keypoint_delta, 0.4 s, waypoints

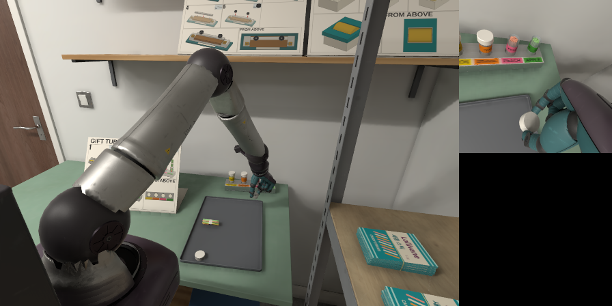R 108 523 793, -26 97 0, 70 19 69, 15, tips 15 26 124, 15 68 126, 7 44 66, -10 41 59, -21 41 53. Base. Camera 612, 0 40 92, 100 -1 0

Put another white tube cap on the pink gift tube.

R498478630556512506534501488t500506499i501493499m500500500r500500501l500500500 B500500500
